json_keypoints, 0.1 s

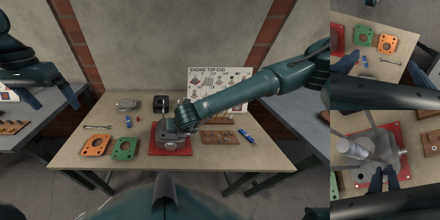R 426 -62 124, 44 0 -90, -1 -100 -1, 12. L 376 332 317, 0 -1 -100, 0 100 -1, 110. Base. Head 0 41. Camera 114 0 526, 75 0 -66, 0 -100 0
{"right": {"points": [373.3, -61.9, 231.7, 425.9, -45.7, 123.9, 425.6, -78.1, 123.7]}, "left": {"points": [376.7, 332.8, 436.6, 376.2, 396.9, 316.1, 376.4, 266.9, 317.1]}, "base": [0.0, 0.0, 0.000], "head": [-0.001, 0.719]}

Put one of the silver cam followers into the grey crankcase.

{"right": {"points": [373.2, -61.4, 230.2, 425.9, -51.8, 122.3, 425.7, -71.8, 122.3]}, "left": {"points": [376.6, 332.8, 436.6, 376.1, 396.9, 316.1, 376.3, 266.9, 317.1]}, "base": [-0.1, -0.1, 0.000]}
